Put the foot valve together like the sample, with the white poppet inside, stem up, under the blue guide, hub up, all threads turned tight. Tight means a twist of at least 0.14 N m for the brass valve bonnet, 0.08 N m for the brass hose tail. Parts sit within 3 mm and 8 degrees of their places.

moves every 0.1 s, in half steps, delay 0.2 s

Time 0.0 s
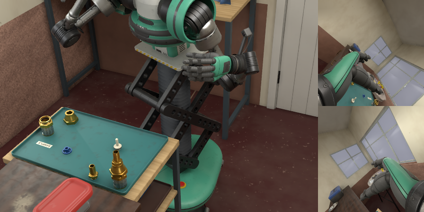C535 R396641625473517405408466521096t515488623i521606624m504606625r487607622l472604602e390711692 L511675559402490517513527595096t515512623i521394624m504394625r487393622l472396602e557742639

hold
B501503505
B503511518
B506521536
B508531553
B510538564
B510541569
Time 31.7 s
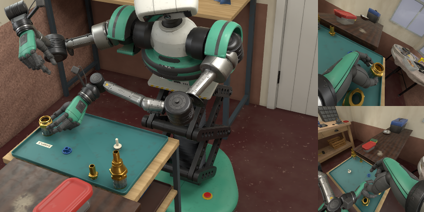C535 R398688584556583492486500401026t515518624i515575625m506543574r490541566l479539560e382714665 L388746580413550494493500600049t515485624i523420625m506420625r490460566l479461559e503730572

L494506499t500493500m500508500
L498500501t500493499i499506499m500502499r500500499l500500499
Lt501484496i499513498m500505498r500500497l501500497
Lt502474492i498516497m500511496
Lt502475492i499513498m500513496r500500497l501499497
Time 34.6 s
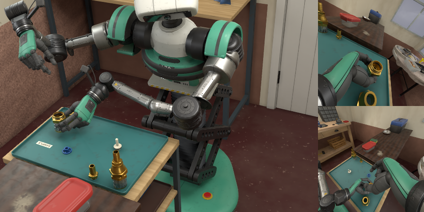C535 R397688584556583492486500401026t515518624i515575625m506543574r490541566l479539560e382714665 L403744578413550494493500600033t514476624i523429625m507428625r490457556l478458551e514731563

L573514490e562510476
L552510493
L530508497
L513508500
L503506500t503478494i500509499
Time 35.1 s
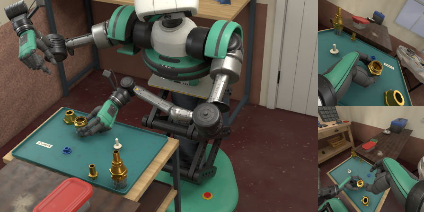C535 R398688584556583492486500401026t515518624i515575625m506543574r490541566l479539560e382714665 L419748575413550494493500600033t515476624i523429625m506428625r490457556l478458551e528734557

L500504500
hold
hold
Lt500480494
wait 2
R511508494499502498500 Lt499481495m500509498
R523518488
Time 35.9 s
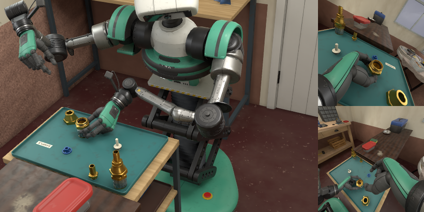C535 R398688584556583492486500401026t515518624i515575625m506543574r490541566l479539560e382714665 L419748575413550494493500600033t517476624i524428625m506428625r490457556l478458551e529734557

R542536479500504500500
R560550470500506500500
R577564462500508500500 Lt499482495i499509498
R584570459500508500500
R587574457500508500500
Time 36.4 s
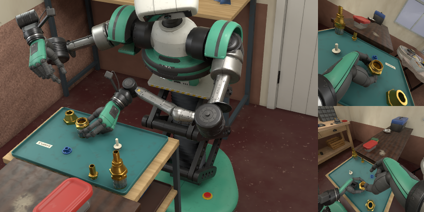C535 R409698578556582490482500402026t515518624i515576625m506543574r490541566l479539560e384720666 L419748575413550494493499600033t517476624i524428625m506428625r490457556l478458551e529734557

R587574457499508498500 Lt498482495
R589574455497508500500
R587574457500508500500
R587574457500508500500
R583572457500508500500
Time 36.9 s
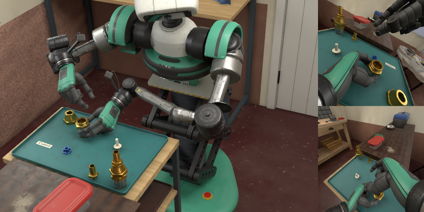C535 R431718566555582486475500403026t515518624i515576625m506543574r490541566l479539560e387729661 L419748575413550494493499600033t516476624i524428625m506428625r490457556l478458551e529734557

R571564464498508501500
R555554473498506501500
R535542484
R518530491500502500500
R506514495
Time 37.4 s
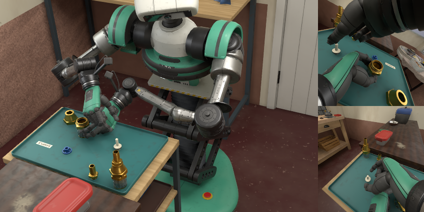C535 R448733557554583483470500405026t515518624i515576625m506543574r490541566l479539560e393737654 L419748575413550494493499600033t516476624i524428625m506428625r490457556l478458551e529734557

R502504499
hold
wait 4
R498498501
hold
hold
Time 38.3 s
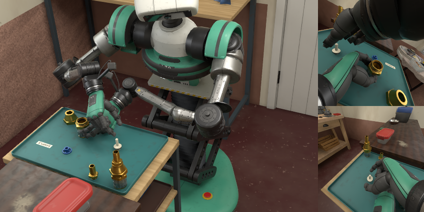C535 R448735557554583483469500405026t515518624i515576625m506543574r490541566l479539560e393738654 L419748575413550494493499600033t516476624i524428625m506428625r490457556l478458551e529734557

hold
R499504496t500504500i500495500
R497510490 Lt497482495
R496518481t500504500i500495500
R496524475t500503500i500495500
R497528480499500498500t500503500i500495500
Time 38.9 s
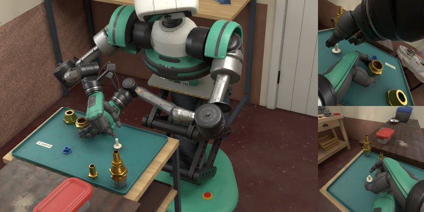C535 R448737555554583483469500405020t515522624i516571625m506543574r490541566l479539560e394738653 L419748575413550494493499600033t516476624i524428625m506428625r490457556l478458551e529734557

R498528487t499503500
R499524496t499503500
R502516499t500501500i500498500
R500510500t501506499i501493498m500500499r500500499l500500499
Rt501500500i499499500m500501500r500499500l501500500
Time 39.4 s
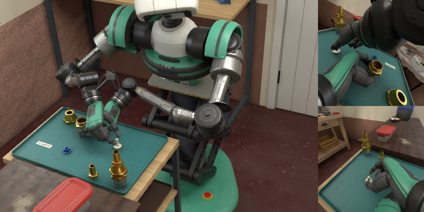C535 R447744552554582483469500405014t515526624i516565625m506543574r490541566l479539560e396741654 L419748575413550494493499600033t516476624i524428625m506428625r490457556l478458551e529734557

Rt500504499i500496499m500500499r500500499l500500499
Rt500499501i499504501m500500501r500500501l500500501 L500502500499500498500
hold
hold
hold
R502500499t500504500i500497500l500500499
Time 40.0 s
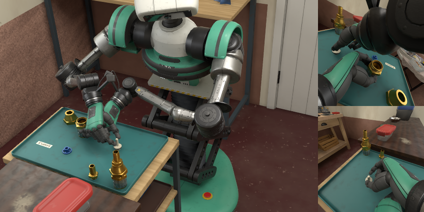C535 R447744551554582482469500405012t515527625i515566625m506543575r490540567l478539560e396741654 L419748575414550494493500600033t516476624i524428625m506428625r490457556l478458551e529734557

Rt500506500i500495500
Rt499506500i500495500
Rt500505500i501494500
Rt500505500i501494500
Rt500505500i501494500
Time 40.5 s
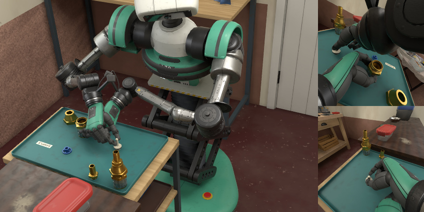C535 R447744551554582482469500405003t515534625i516560626m506543575r490540567l478539559e396741654 L419748575414550494493500600033t516476624i524428625m506428625r490457556l478458551e529734557

Rt500505500i501494500
Rt500503499i500497499m500500499r500500499
Rm500500498r500500498l501500499
Rm500500497r500500497l501500498
hold
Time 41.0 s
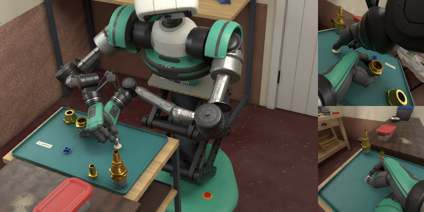C535 R447744551554582482469500405000t515536625i516557626m506544574r490540566l478539559e396741654 L419748575414550494493500600033t516476624i524428625m506428625r490457556l478458551e529734557

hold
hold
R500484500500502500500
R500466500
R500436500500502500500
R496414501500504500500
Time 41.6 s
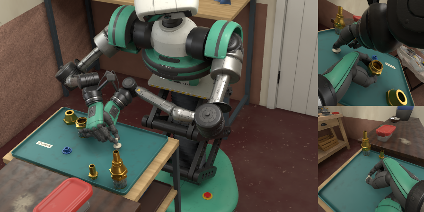C535 R447741551554582482468500405000t515536625i516557626m506544572r490540564l479539557e395740652 L419748575414550494493500600033t516476624i524428625m506428625r490457556l478458551e529734557

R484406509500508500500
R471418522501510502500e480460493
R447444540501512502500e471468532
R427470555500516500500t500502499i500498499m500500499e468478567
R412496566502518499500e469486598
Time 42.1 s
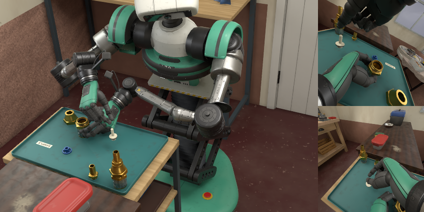C535 R442721555552583478462500408000t515538624i516555625m506543572r490540564l479539557e391732650 L419748575414550494493499600033t516476624i524428625m506428625r490457556l478458551e529734557

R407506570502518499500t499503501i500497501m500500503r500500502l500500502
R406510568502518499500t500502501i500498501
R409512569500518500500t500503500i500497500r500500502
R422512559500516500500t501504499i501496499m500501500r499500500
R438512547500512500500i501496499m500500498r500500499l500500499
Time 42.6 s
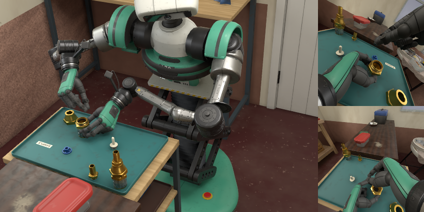C535 R418722573548582470447500415000t515540625i516553626m506543574r490540566l479539559e386726679 L419748575414550494493499600033t516476624i524428625m506428625r490457556l478458551e529734557

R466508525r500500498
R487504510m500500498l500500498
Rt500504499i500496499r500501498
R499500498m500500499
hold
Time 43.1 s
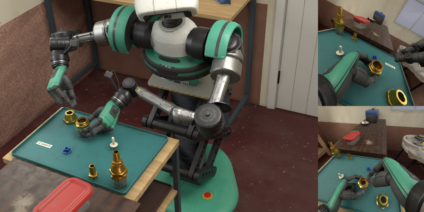C535 R410723579547582467443500418000t515540625i517552626m506544572r490540564l478539557e387720692 L419748575414550494493499600033t516476624i524428625m506428625r490457556l478458551e528734557

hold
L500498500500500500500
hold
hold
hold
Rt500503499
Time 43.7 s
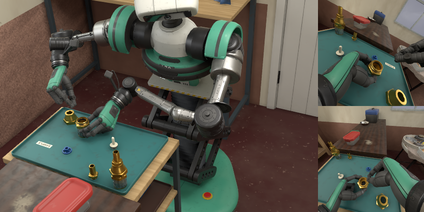C535 R410723579547582467443500418000t515540625i517552626m506544571r490541563l478539557e387720691 L419748576414550494493499600033t515476624i524428625m506428625r490457556l478458551e528734557

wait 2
Ri501497499
hold
R502500499t500503499i500498499
R509498496500498500500t500495500i499506501m500500501r500499501l501500501
R520498487501496502500t500483500i499516501m500500502r500500502l501500502
R534496479502492503500t500479500i499520501m500500503r500500502
R549496468502488503500i499518499r500500502
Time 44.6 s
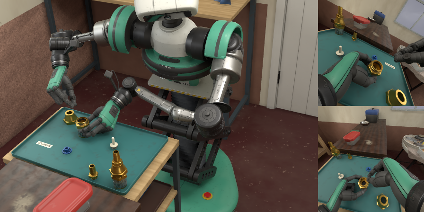C535 R411723578547582468443500418000t515538625i516555626m506544572r490540564l479539558e386721689 L419748576414550494493499600033t515476624i524428625m506428625r490457556l478458551e528734557

R564494459502486506500i499509499l500500501
R575494453503484508500
R583494450503482508500
R581496449503482508500 Lt500482496i499510498
R578504451502482506500
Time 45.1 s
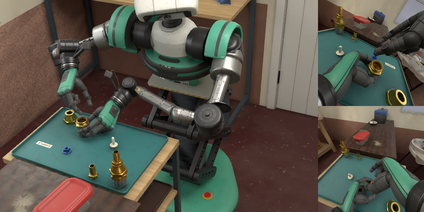C535 R426722569546585475453500412026t515519625i515575626m506544574r490541566l479539560e386728667 L419748575414550494493499600033t515476624i524428625m506428625r490457556l478458551e528734557

R570516457502484506500
R556530468501486504500
R540540477501490504500 Lt500482495i499508498m499507498
R523546488500492503500
R511544494
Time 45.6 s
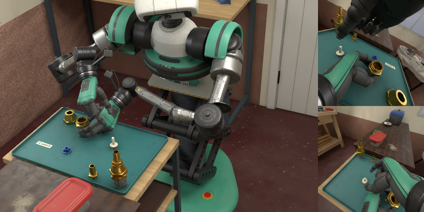C535 R443727558545588484466500406026t515518625i515575626m506544574r490541566l479539560e391732649 L419748575414550494493499600033t515477624i524429625m506429625r490457556l478458551e528734557

R502534499
R500522500500500500500
hold
R500502500
Lt501481495m500508498
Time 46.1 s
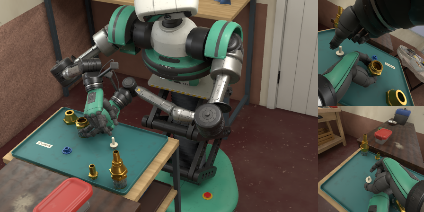C535 R445735557544589485469500405026t515518625i515575626m506544574r490541566l479539560e392735651 L419748575414550494493499600033t515477624i524429625m506428625r490457556l478458551e528734557

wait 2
R499504496t500506500i500495500
R497510492t500507500i500494500
R496518488t500506500i500493500
R495524484t500502499i500497499
R498528487t500503499i500496499m500500499r500500499l500500499
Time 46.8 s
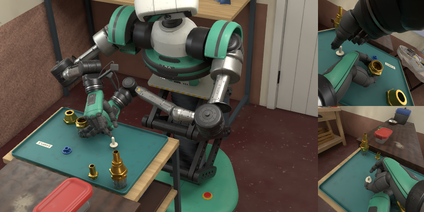C535 R445737556544589485469500405018t515524625i515570626m506544574r490541566l479539560e393735651 L419748575414550494493499600033t515476624i524429625m506428625r490457556l478458551e528734557

R498528491t500501500m499500500r500499500l500501500
R500522497t500501500i500497500m500500499r500500499l500500499
R500514500m500500498r500500498l500500499
Rt500501500l500500498
R500502500i500501500m500500502r500500501l500500501
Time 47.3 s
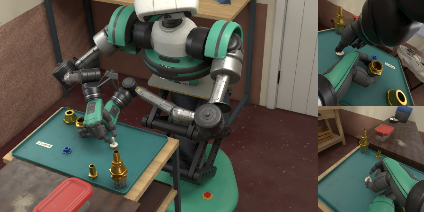C535 R444743553544589485469500405013t515527624i515565625m506544573r490540565l479539559e394738652 L419748575414550494493499600033t515476624i524429625m506428625r490457556l478458551e528734557

Rm500500502
Rm500500502
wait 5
R503498500
hold
hold
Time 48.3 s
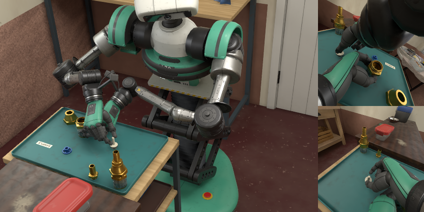C535 R444744553544589485468500405012t515527624i515566625m506543574r490540566l478539559e394738652 L419748575414550494493499600033t515476624i524429625m506428625r490457556l478458551e528734557

R500500500
Rt500502500i500498500
R499500498t500504500i500496500
Rt500504500
Rt500504500i500496500
R500500500t500503500i500496500
Rt500503500i500496500
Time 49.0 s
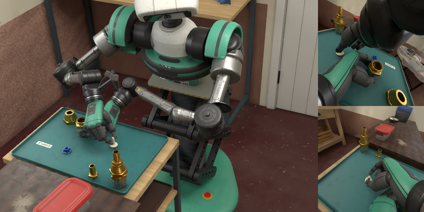C535 R444744553544589485469500405007t515531624i516563625m506543574r490540566l478539559e394738652 L419748575414550494493499600033t515476624i524429625m506428625r490457556l478458551e528734557

Rt500504500i500496500
Ri501496500
Rt500504500i501495500
Rt500501500i500499500
Rt500502499i500498499m500500499r500500499l501500499
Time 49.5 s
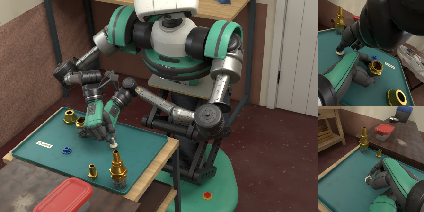C535 R444744553544589485469500405000t515535624i516557626m506543574r490540566l478539559e394738652 L419748575414550494493499600033t515476624i524429625m506428625r490457556l478458551e528734557

Rm500500498r500500498l501500498
Rt500504499i500496499m500500497
hold
hold
hold
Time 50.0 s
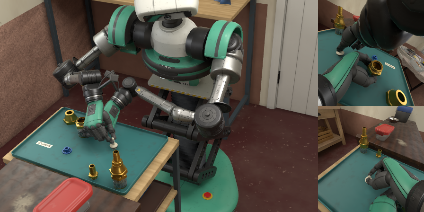C535 R444744553544589485468500405000t515536624i516556626m506544571r490540564l479539558e394738652 L419748575414550494493499600033t515476624i524429625m506428625r490457556l478458551e528734557

R500484500
R500462500e493482488
R500432500500502500500
R497412502500504500500
R490404507500506500500
R478408517501508502500
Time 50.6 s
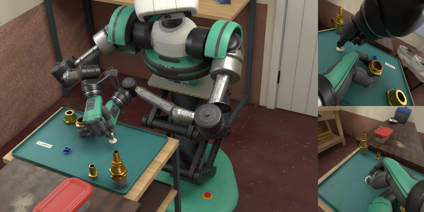C535 R444735553544589485468500405000t515536624i516556626m506543571r490540564l479539558e393733647 L419748575414550494493499600033t515476624i524429625m506428625r490457556l478458551e528734557

R457430533500512500500
R438458547500516500500
R426490558502518499500
R421508562502518499500
R420518563500518500500
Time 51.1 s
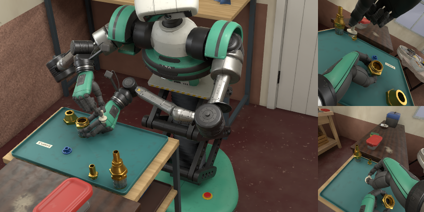C535 R434717561542589480458499409000t515536624i516556626m506543571r490540564l479539558e388726653 L419748575414550494493499600033t515476624i524429625m506428625r490457556l478458551e529734557

R419522561500518500500e483474620
R425522557500516500500
R435522549503514500500
R456520535501510502500
R474518522500506500500
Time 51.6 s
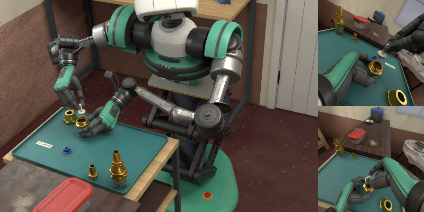C535 R414722576539588474444499417000t515536624i516556626m506543571r490540564l479539558e384720682 L419748575414550494493499600033t515476624i524429625m506428625r490457556l478458551e528734557

R490510510500502500500
hold
hold
hold
hold
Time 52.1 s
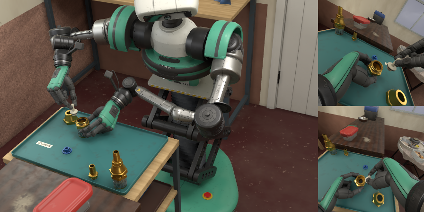C535 R410725580537589473441500419000t515536624i516556626m506543571r490540564l479539558e385716689 L419748575414550494493499600033t515476624i524429625m506428625r490457556l478458551e528734557

R511500492
R524502485
R534506479
R534508479
R524514485
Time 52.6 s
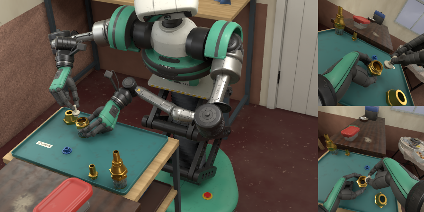C535 R414726577537589473441500419000t515536624i516556626m506543571r490540564l479539558e385720684 L419748575414550494493499600033t515476624i524429625m506428625r490457556l478458551e528734557

R512518493
R504516499
R500506500497500500500
hold
R500498500500500500500
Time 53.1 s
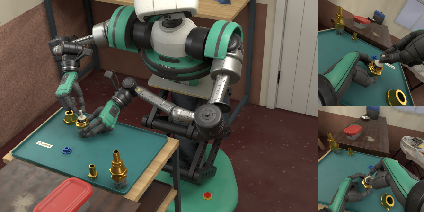C535 R417729575537588472441499419000t515536624i516556626m506543571r490540564l479539558e385723681 L419748575414550494493499600033t515476624i524429625m506428625r490457556l478458551e528734557

R501500502
hold
hold
hold
R500502500
R500506500
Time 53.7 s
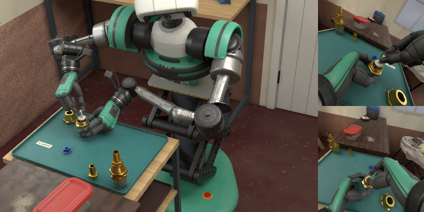C535 R417729575537588472441499419000t515536624i516556626m506543571r490540564l479539558e385723681 L419748575414550494493499600033t515476624i524429625m506428625r490457556l478458551e528734557

R500512500
R500516500
R500518500
R500518500
R501518502
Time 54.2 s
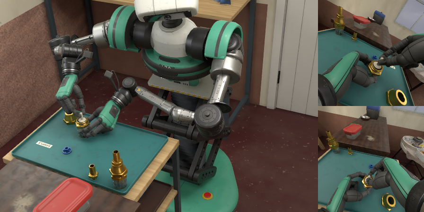C535 R417732575537588472441499419000t515536624i516556626m506543571r490540564l479539558e385723683 L419748575414550494493499600033t515476624i524429625m506428625r490457556l478458551e528734557

R500516500t501502499i500498499r500500499
R500510500500498500500t500501500i500499500r500500499
R500502500t500499500i500501500r500500501
Rt500499500i500501500r500500501
Rt500498500i500502500
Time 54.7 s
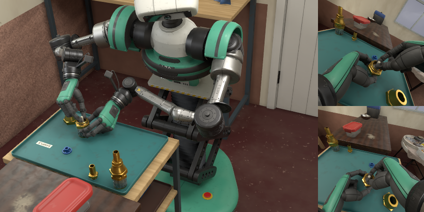C535 R417735575538588473442500418000t515535625i516557626m506543571r490540563l479539557e386723684 L419748575414550494493499600033t515476624i524429625m506428625r490457556l478458551e528734557

R500498500t500497500i500503500
Rt500497500i499505500
Rt500499500i499504500m500500501r500500501l500500501
Rm500500502
R500498500i500501500l500500501
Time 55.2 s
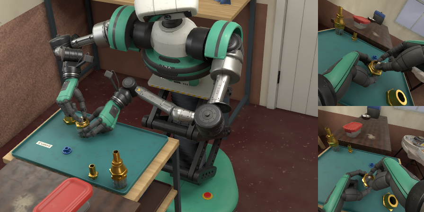C535 R417735575538588473442499418005t515532624i515561626m506544572r490540565l479539558e386723684 L419748575414550494493499600033t515476624i524429625m506428625r490457556l478458551e528734557

R500486500
R499472498
R496466491499506498500r500500501
R491472482496516495500t500498500i499502500m500500501l500500501
R484492465494530492500t500492500i499508500
R475510451490542490500t500487500i500513500
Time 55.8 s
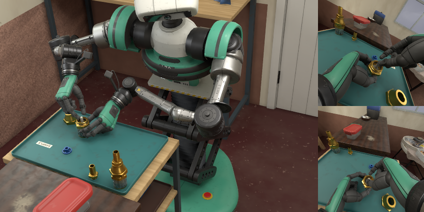C535 R416730574538588471440499420006t515532624i515562626m506544573r490540565l479539559e385724680 L419748575414550494493499600033t515476624i524429625m506428625r490457556l478458551e528734557

R473526440487550490500t500488500i500512500
R470532437486554488500
R476542448487548490500
R482546463488538494500
R491544482493524498500
